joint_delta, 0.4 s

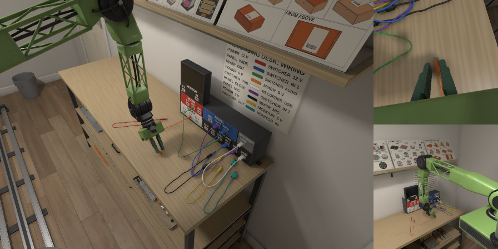R joints -14 74 104 96 -36 -3, 797 36 840, 10 -58 -81, -99 -16 0, 20. Torso joints 971. Base. Camera 483 -692 1676, 41 65 -65, 85 -53 1

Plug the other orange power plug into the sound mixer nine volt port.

R501513492489500508500 B500500500
